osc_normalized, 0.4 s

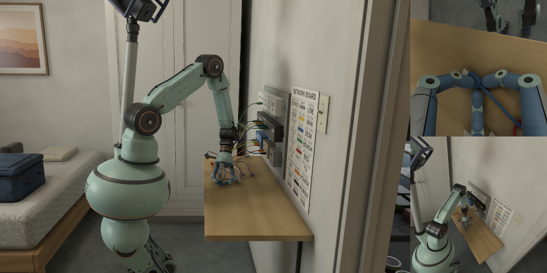R 325 26 806, -31 -46 -84, 47 69 -55, 17, tips 0 -16 133, 16 6 132, -15 6 132. Base. Camera -144 -1226 1344, 29 93 -23, 96 -30 1

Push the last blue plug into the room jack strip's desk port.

[0.009, 0.011, -0.012, 0.000, 0.000, 0.000, 0.88, 0.000, -0.020, 0.000, -0.024, -0.014, 0.002, 0.026, -0.015, 0.002, 0.000, 0.000, 0.000]
